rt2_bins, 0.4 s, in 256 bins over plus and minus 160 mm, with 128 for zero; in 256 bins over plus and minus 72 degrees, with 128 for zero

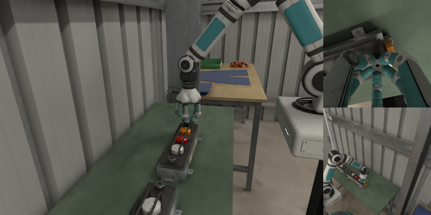R 514 -81 81, 0 0 -100, -95 -30 0, 20, tips 0 -18 146, 18 -6 147, 11 15 146, -10 14 147, -16 -5 146. Base. Camera 338 824 490, 29 -89 -35, -95 -30 -4

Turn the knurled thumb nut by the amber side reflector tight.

0 128 128 136 128 128 130 225 128 128 128 128 128 128 128 128 128 128 128 128 127 128 128 128 128 128
